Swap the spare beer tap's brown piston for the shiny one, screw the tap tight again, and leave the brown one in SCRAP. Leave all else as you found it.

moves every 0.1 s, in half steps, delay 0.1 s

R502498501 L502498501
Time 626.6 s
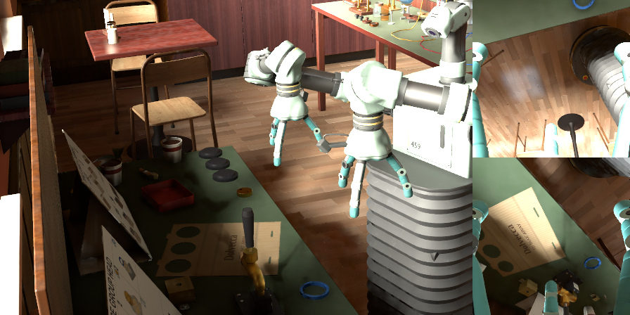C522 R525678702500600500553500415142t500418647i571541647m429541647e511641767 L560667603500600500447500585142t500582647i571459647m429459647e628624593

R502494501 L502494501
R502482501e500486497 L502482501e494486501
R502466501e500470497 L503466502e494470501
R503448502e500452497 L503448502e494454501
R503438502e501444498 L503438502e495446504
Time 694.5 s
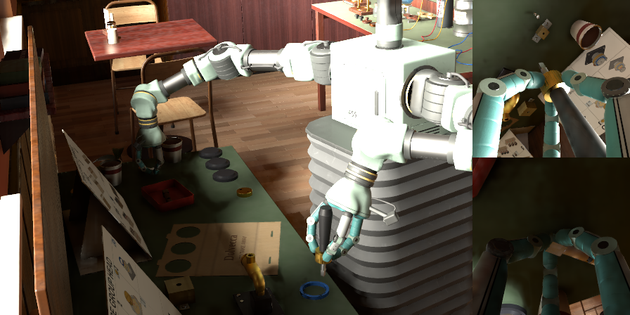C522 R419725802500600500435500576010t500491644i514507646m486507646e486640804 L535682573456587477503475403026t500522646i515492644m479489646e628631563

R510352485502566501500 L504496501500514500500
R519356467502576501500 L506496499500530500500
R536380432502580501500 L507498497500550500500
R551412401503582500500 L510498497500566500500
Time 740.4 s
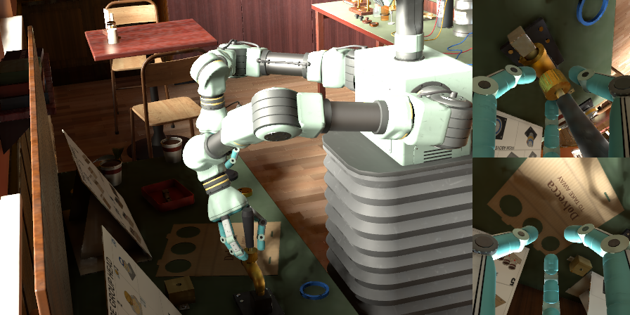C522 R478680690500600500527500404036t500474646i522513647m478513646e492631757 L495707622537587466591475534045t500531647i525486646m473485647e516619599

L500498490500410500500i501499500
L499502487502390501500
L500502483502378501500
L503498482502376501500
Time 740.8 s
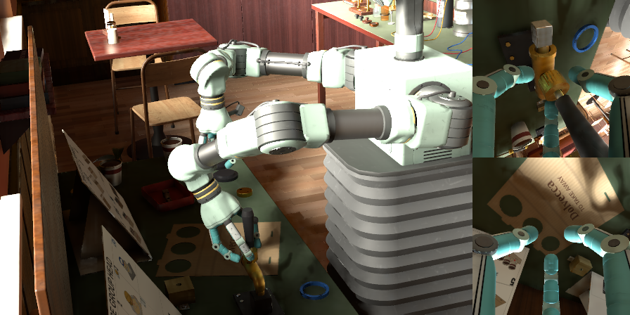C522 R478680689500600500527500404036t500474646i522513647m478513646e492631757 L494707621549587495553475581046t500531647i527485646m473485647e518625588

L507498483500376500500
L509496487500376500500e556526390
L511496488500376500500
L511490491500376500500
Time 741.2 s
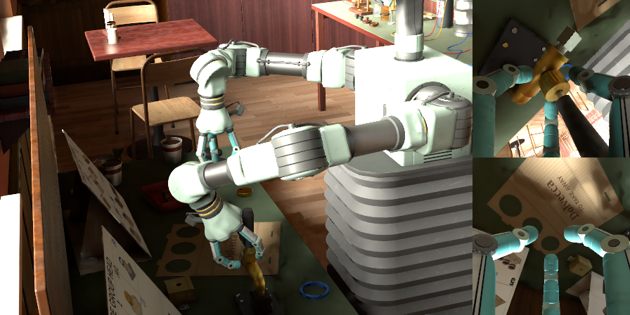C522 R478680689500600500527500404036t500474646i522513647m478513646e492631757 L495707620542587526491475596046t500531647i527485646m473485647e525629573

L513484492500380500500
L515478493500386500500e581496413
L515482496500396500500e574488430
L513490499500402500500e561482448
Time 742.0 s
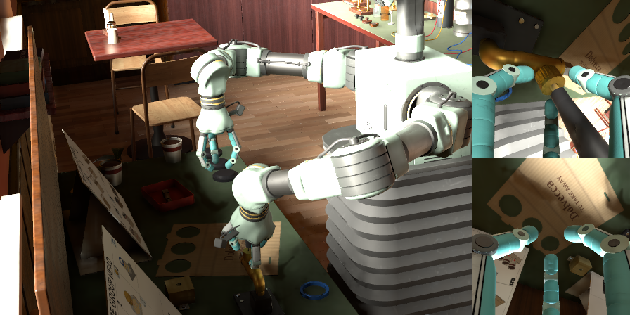C522 R478680689500600500527500404036t500474646i522513647m478513646e492631757 L497704619485587547405475516046t500531647i527485646m473485647e551626544

L510498507501426498500e519534484
L511502505501422498500e510544490
L507500507500420500500e494538501
L507506507499412502500
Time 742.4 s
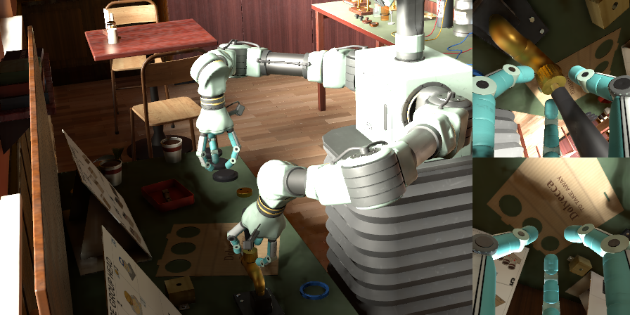C522 R478679689500600500527500404036t500474646i522513647m478513646e492631757 L498704619466587536407475472046t500531647i527485646m473485647e554631542

L505512511499406502500
L505512511500406503500
L502504511500420503500e443528543
L503500507502444501500e456510535
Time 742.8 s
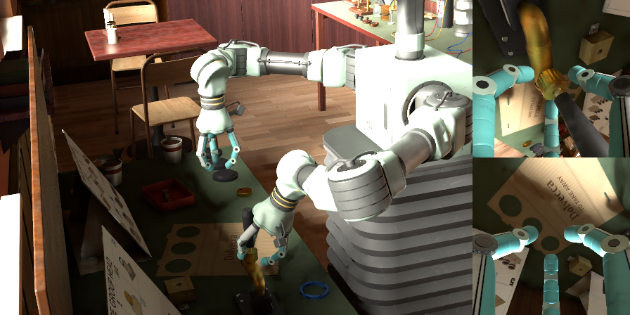C522 R478680689500600500527500404036t500474646i522513647m478513646e492631757 L498706620452587513435475428046t500531647i527485646m473485647e546638547

L502498504500470500500
hold
hold
hold
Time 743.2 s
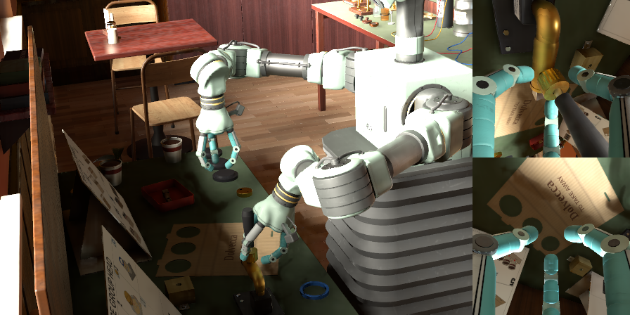C522 R478680689500600500527500404036t500474646i522513647m478513646e492632757 L498706620450587506446475420046t500531647i527485646m473485647e543638550

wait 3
L502498501
hold
L502498501
hold
hold
L502498501t500494500i494504500m505503500
Li491505500
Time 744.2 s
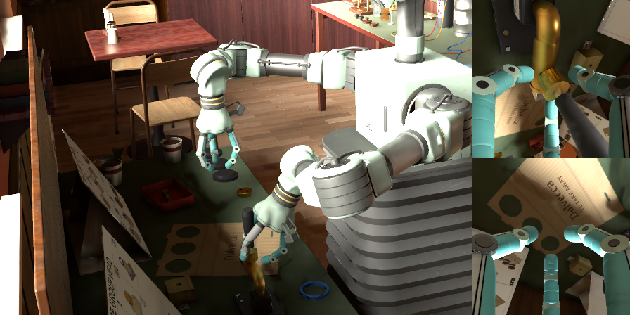C522 R478680689500600500527500404036t500474646i522513647m478513646e492632757 L498707620451587507445475420046t500531647i527485646m473485647e542638551

Lt500494500i496502500m505503500
Lt500494500i496503500m505503500
Lt500494498i493504497m508504497
L503498500502504501500t500487494i483510491m517509491
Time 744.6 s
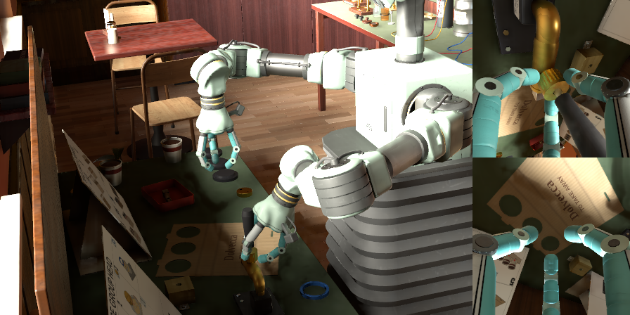C522 R478680689500600500527500404036t500474646i522513647m478513646e492632757 L498707620451587506445475420031t500524647i520489647m480489647e542638551

L503498500502518501500t500486493i482510490m517510490
L502498497500536500500t500485493i482510490m518510490
L502498494500562500500t500483492i480511489m520512488
L500498493500582500500t500482491i479512488m521512487e551476460
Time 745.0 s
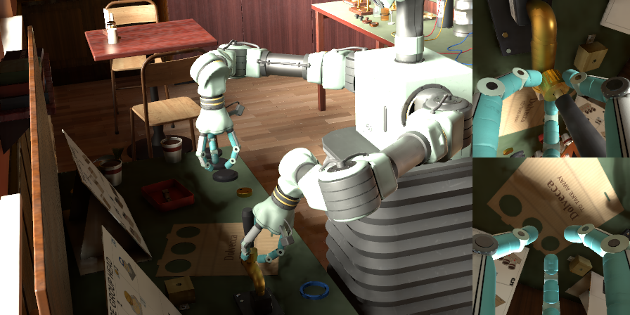C522 R478680689500600500527500404036t500474646i522513647m478513646e492632757 L498707620453587516431475432027t500523646i518490645m481489646e547638547

L499498492500592500500
Re498500496 L497496493500590500500m522512487e523450485
L496498495502584501500t500480490i477513486m525514484
L496496495502576501500t500477488i474514483m528516481
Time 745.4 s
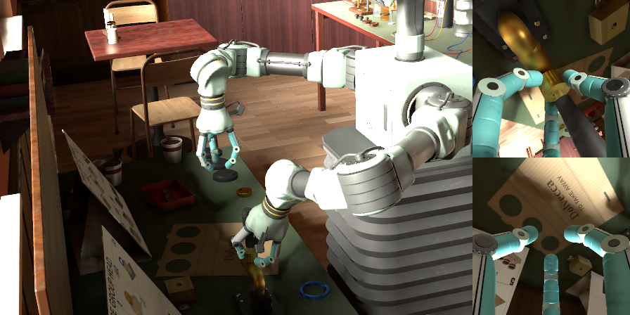C522 R478680689500600500527500404036t500474646i522513647m478513646e492631757 L498707619468587538406476477027t500522646i517491645m481489646e553631543

L493496495502572501500t500475486i471516480m530518478
L493496495499570502500t500481490i478512487m524514485
L492496497499572502500t500479489i476513485m526516482
L494496498502576501500t500476487i472516481m531518478
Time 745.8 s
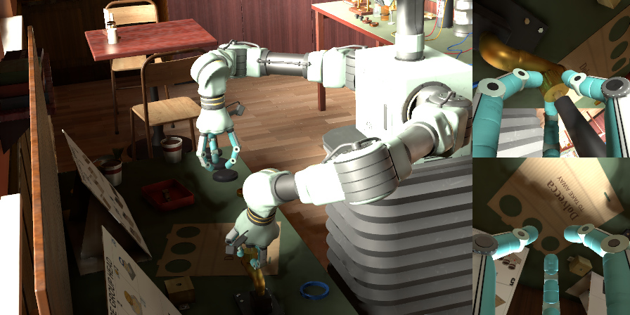C522 R478680689500600500527500404036t500474646i522513647m478513646e492632757 L497707619484587547404475514026t500522645i517490645m480489646e551628544

L493496500502584501500t500474485i470518478m534520474e460538528
L492496501502588501500
L492496501502578501500
L493494503501560498500i471518479
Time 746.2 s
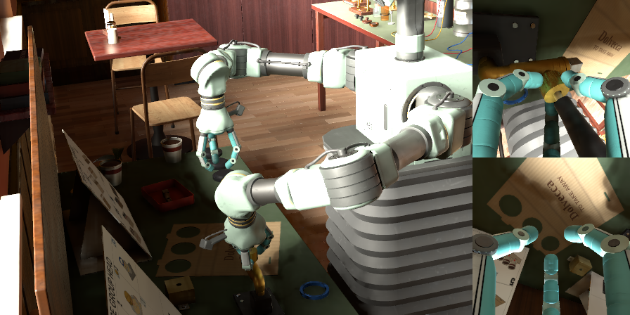C522 R478680689500600500527500404036t500474646i522513647m478513646e492632757 L496707619508587549423475558026t500521645i516490644m480489646e545633548

L496494502500534500500i472518479m534519475
L499494502500516500500
hold
Li471518479m534520474
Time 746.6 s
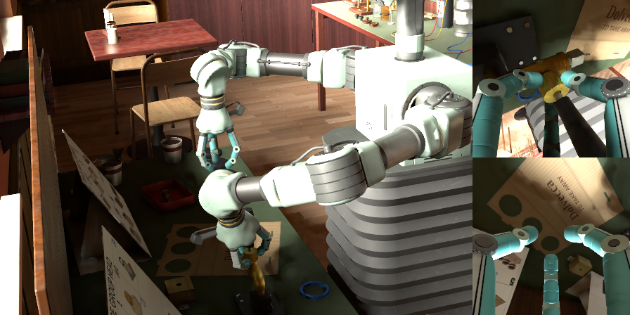C522 R478680689500600500527500404036t500474646i522513647m478513646e492632757 L496707619519587546437475573026t500521645i516490644m480489646e540633553

hold
L500494500500500500500
L500494500500512500500
L497494500500526500500
L495494504500546500500
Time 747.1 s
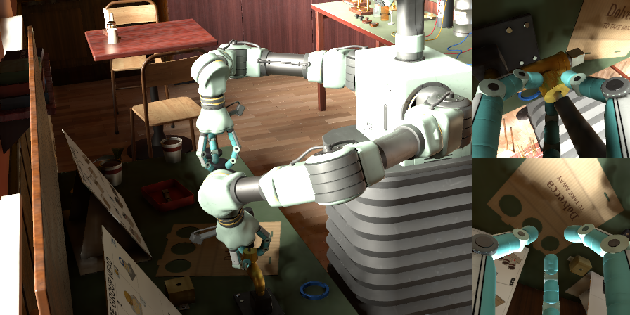C522 R478680689500600500527500404036t500474646i522513647m478513646e492632757 L496707619521587545441475577026t500521645i516490644m480489646e538633555

L494496505500560500500
L494494505500560500500
L495494504500548500500
L498494503500528500500
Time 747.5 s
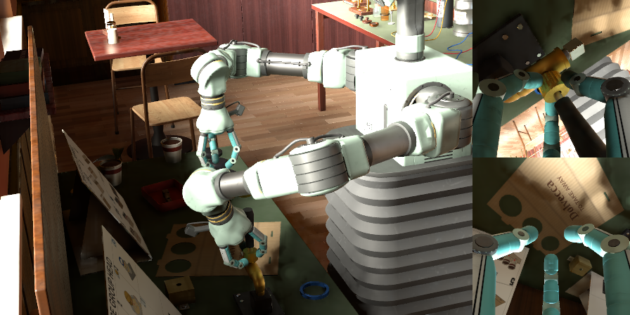C522 R478680689500600500527500404036t500474646i522513647m478513646e492632757 L495707620535587536470475592026t500521645i516490644m480489646e531632563

hold
hold
hold
L499494502498514499500
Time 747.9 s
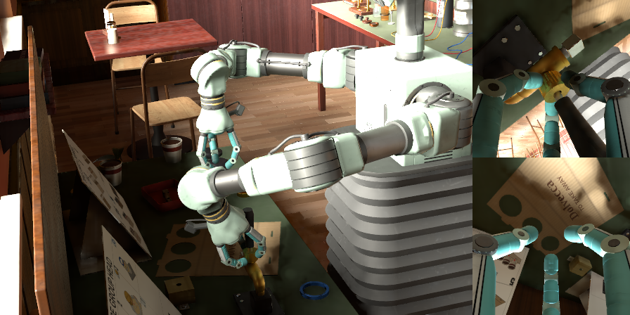C522 R478680689500600500527500404036t500474646i522513647m478513646e492632757 L495707620537587534475474593026t500521645i516490644m480490646e530631565

L498494503498528499500
L497494505498550499500
L495494507500562500500t499475486i472518480
L495494507498560499500
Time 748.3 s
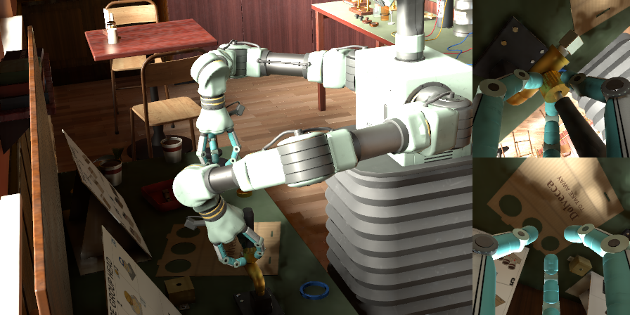C522 R478680689500600500527500404036t500474646i522513647m478513646e492632757 L495707620542587526493475597026t500521645i515490644m480490646e527630569

L497494505498544499500
L498494503498524499500
hold
L499494502500504500500t499475486i473518481m535519474
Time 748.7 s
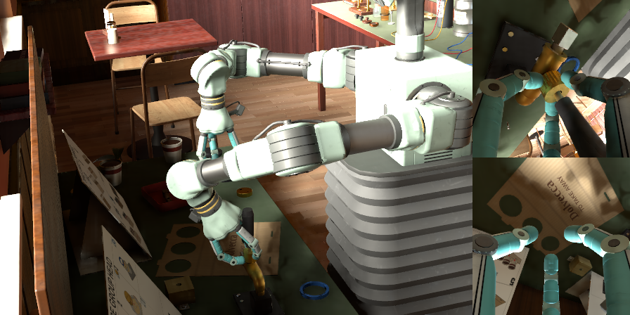C522 R478680689500600500527500404036t500474646i522513647m478513646e492632757 L495707620548587514518475595026t500521645i515490644m479490646e523629577

hold
hold
L498494503498512499500t499475486i474517481
L497494505498528499500t499475486m534518474
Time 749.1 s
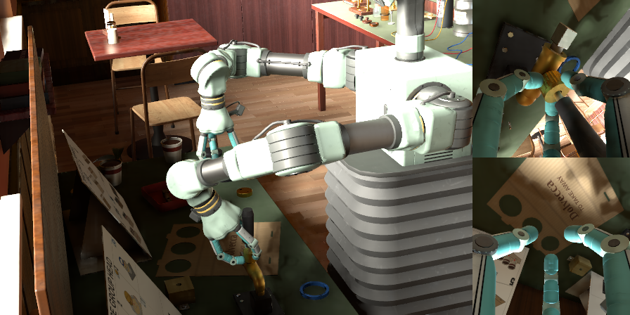C522 R478680689500600500527500404036t500474646i522513647m478513646e492632757 L495707620548587514519474595026t500521645i515490644m480490646e522629578

L497494508498550499500t499475486
L499494509498562499500t499475486
L499494509497560500500t499475486m535518473
L498494506497546500500t499475486
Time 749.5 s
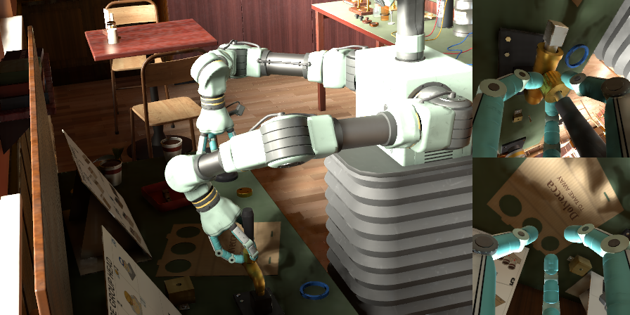C522 R478680689500600500527500404036t500474646i522513647m478513646e492632757 L495707621550587499545475586026t500521645i515490644m480490646e520627584

L499494504500526500500t498475486
Lt498475486
Lt498475486i475518482
Lt498475486m536518473
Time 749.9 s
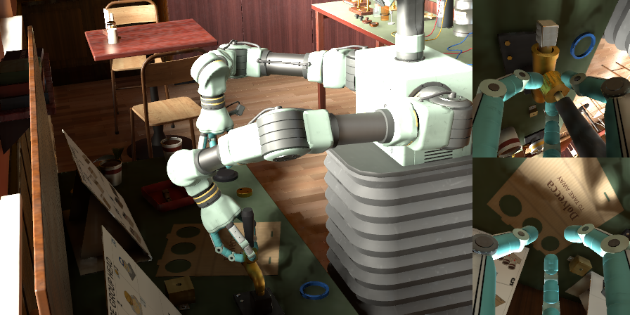C522 R478680689500600500527500404036t500474646i522513647m478513646e492632757 L495707621549587492558474577026t500521645i515490644m479490646e518625589

Lt498475486m536518472
L498494503497502500500t498475486
L498494503497514500500t498475486m536518473
L498494506497530500500t498475486
L500494507498550499500t498475486i476518482
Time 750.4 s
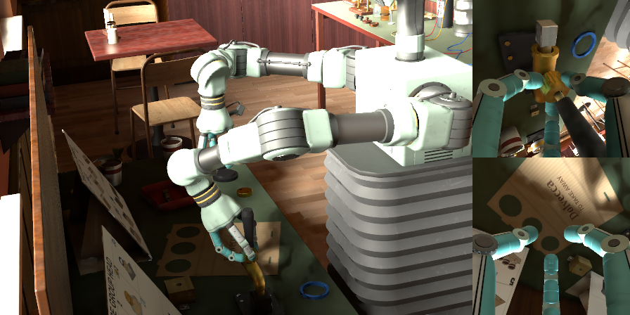C522 R478680689500600500527500404036t500474646i522513647m478513646e492632757 L495707621548587490561475575026t500521645i515490644m479490646e518625589

L500494510498562499500t498475486m536518472
L501494508498560499500t498475486i476518483m536517473
L501494508499546502500t498475486m536517472
L501494506499526502500t498475486
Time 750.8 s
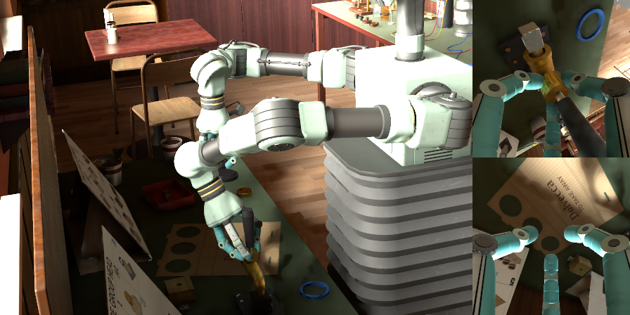C522 R478680689500600500527500404036t500474646i522513647m478513646e492632757 L495707622543587475582474551026t500521645i514489644m478491646e516622595

Lt498475486i479520483
L499492502497506500500t498476487i480520484m540515472
Lt498476487i480521484m540515471
Lt498476487m541515471
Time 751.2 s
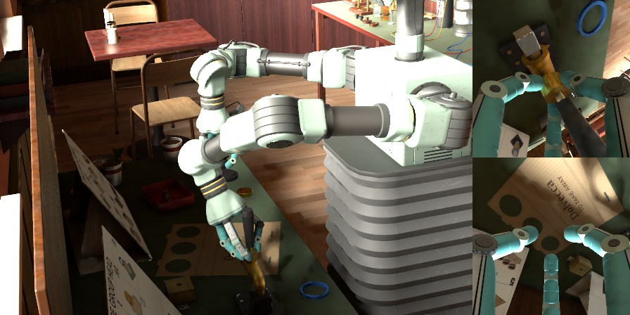C522 R478680689500600500527500404036t500474646i522513647m478513646e492632757 L495707622541587472586475545026t500521645i512489644m476491647e516621596

L499494502497504500500t498476487i481521484m541514471
L499494502497516500500t497476487i482521484
L500494503497528500500t497476488i482521485
L502492504499536502500t497477488i483521485m541513471
L500494503499536502500t497477488
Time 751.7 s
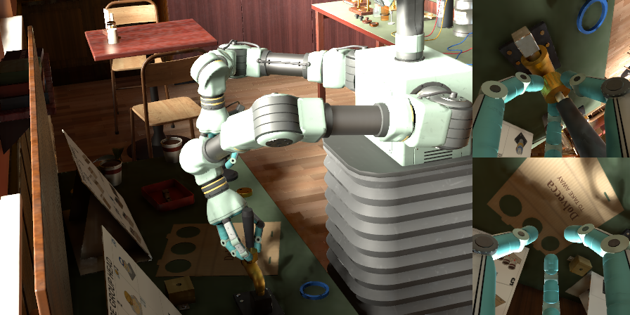C522 R478680689500600500527500404036t500474646i522513647m478513646e492632757 L495708622538587468589475538026t500521645i511489644m475492647e516620598

L500494500497526500500t497478488i485521486m543511470
L500494500t497479489i487520488m543511471
Lt497479489i489519489m539518470
Lt497478489m536521471
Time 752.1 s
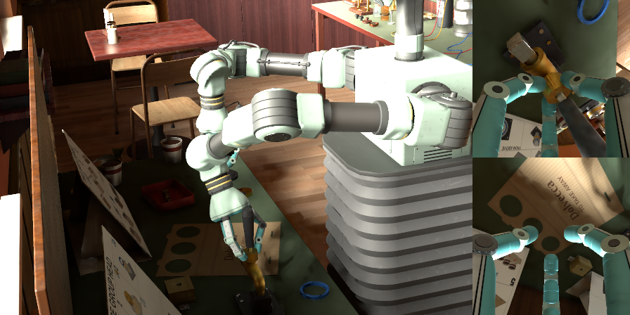C522 R478680690500600500527500404036t500474646i522513647m478513646e492632757 L495708623534587463593475527023t500521645i510490644m482485646e516619600

Lt497478489i490519489
Lt498483492i490511492m529517480
Lt499494498i497505498m511506495
Lt500501500i501500500m500499500
L502494497500504500500t500502500i502499500m499499500
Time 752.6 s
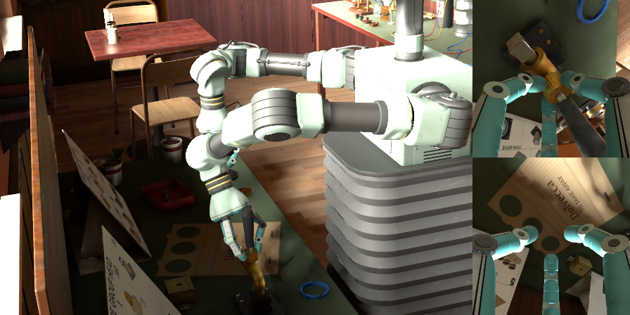C522 R478680690500600500527500404036t500474646i522513647m478513646e492631757 L495707623534587463593475527024t500522645i510490644m481485646e516619600

Lt500503500i503498500m498498500
L503496495t500503499i504498500m497498499
Lt500507501i511495502m494499500
Lt500508501i512496502m495501500
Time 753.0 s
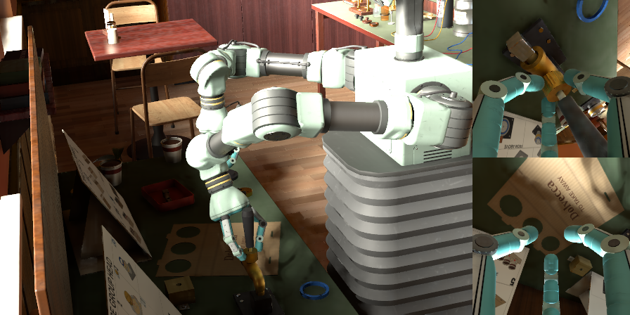C522 R478680689500600500527500404036t500474646i522513647m478513646e492631757 L495707623533587463593475525032t500526645i514488644m478483646e516619600

Li510497502
Lt500501500i506499501
Lt500499501i505499501
hold
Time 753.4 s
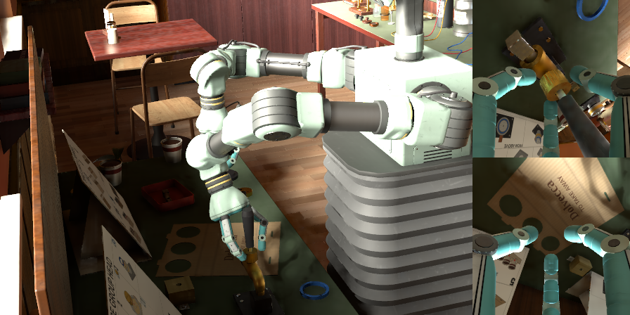C522 R478680689500600500527500404036t500474646i522513647m478513646e492632757 L495707622533587463594475525044t500532646i524485646m474484646e516619600

Li505500501
hold
L504498498500498500500i505500502
L502496497500480500500i506500502m499500501
L501494496500458500500
L499496492500428500500i505501501
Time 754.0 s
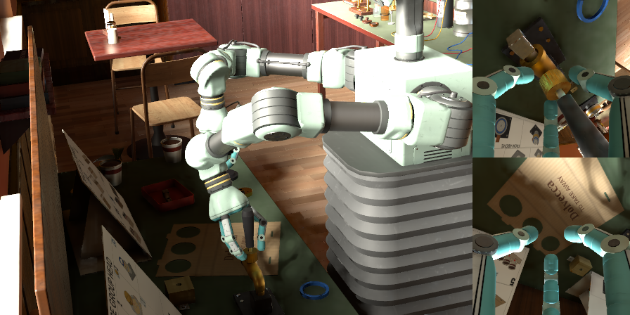C522 R478680690500600500527500404036t500474646i522513647m478513646e492632757 L495707622535587464592475531046t500531647i527484647m473484647e516619599

L498500489502406501500
L498502486502390501500i499500500
L500502486502386501500i497500499
L503498485500384500500
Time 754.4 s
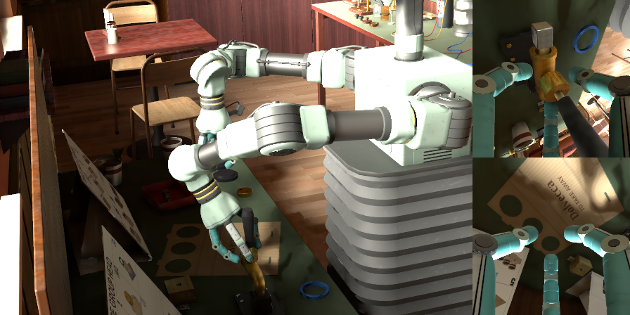C522 R478680689500600500527500404036t500474646i522513647m478513646e492632757 L494707621549587494554475581048t500531647i529485647m473484647e518626588

L506498485500384500500
L509498487500384500500
L509498487500390500500
L509496491500408500500
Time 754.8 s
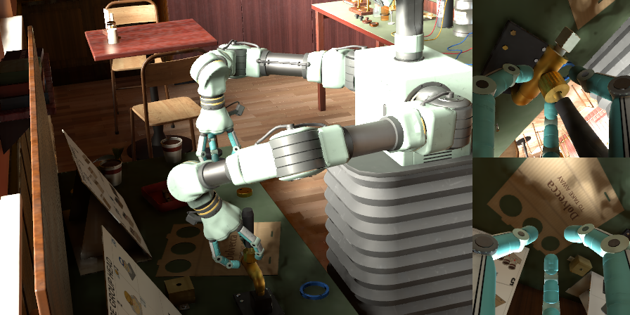C522 R478680689500600500527500404036t500474646i522513647m478513646e492632757 L495707620544587524497475597047t500531647i528485647m473484647e524630574

L507496493500434500500
L506498499500462500500
hold
hold
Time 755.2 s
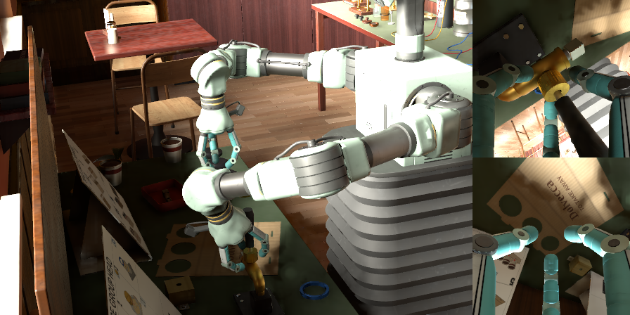C522 R478680689500600500527500404036t500474646i522513647m478513646e492632757 L495707619531587539460475588047t500531647i528485647m473484647e533633561

L502496501
hold
hold
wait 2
L504496501
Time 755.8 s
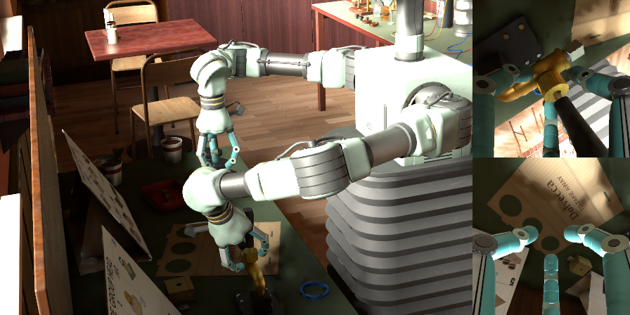C522 R478680689500600500527500404036t500474646i522513647m478513646e492632757 L495707619532587538460475588047t500531647i528485647m473484647e533633561

hold
hold
L503498500
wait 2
Lt500494500i492504500m505503500
Li490505500
Lt500494500i495502500m505503500
Lt500494500i496502500m505503500
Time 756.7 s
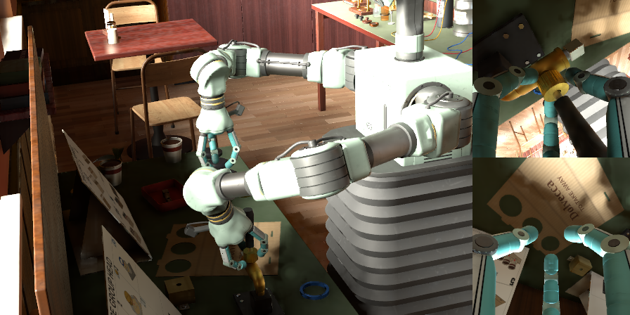C522 R478680689500600500527500404036t500474646i522513647m478513646e492632757 L495707619531587538460475588034t500525647i520488647m477486647e533633560

Lt500496498i496502498m505503498
L503498500502502501500t500489495i485509493m515509493
L500498500502512501500t500486493i482510490m519512489
L499496502500524500500t500485493i483510490m520513489
